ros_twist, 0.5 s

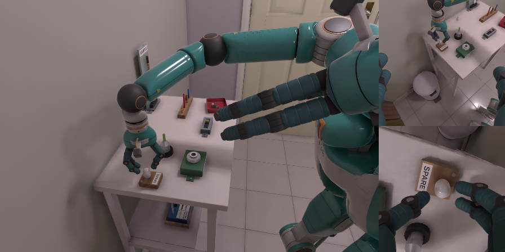R 592 -190 65, 0 0 -100, 100 -1 0, 31, tips 0 -24 145, 12 24 146, -12 25 146. L 383 106 424, 43 -67 -61, -87 -48 -10, 126, tips 0 75 145, 12 -74 147, -12 -74 147. Base. Camera 518 350 584, -10 -81 -58, -99 15 -4

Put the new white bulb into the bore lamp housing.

right_twist: {linear: {x: -0.003, y: 0.001, z: -0.036}, angular: {x: 0.00, y: 0.00, z: 0.00}}
right_gripper: {position: 0.031}
right_thumb: {thumb_x: 0.000, thumb_y: 0.004, thumb_z: 0.000}
right_index: {index_x: 0.000, index_y: -0.007, index_z: 0.001}
right_middle: {middle_x: 0.000, middle_y: -0.007, middle_z: 0.001}
left_twist: {linear: {x: 0.000, y: 0.000, z: 0.000}, angular: {x: 0.00, y: 0.00, z: 0.00}}
left_gripper: {position: 0.126}
left_thumb: {thumb_x: 0.000, thumb_y: 0.000, thumb_z: 0.000}
left_index: {index_x: 0.000, index_y: 0.000, index_z: 0.000}
left_middle: {middle_x: 0.000, middle_y: 0.000, middle_z: 0.000}
cmd_vel: {linear: {x: 0.000, y: 0.000}, angular: {z: 0.000}}
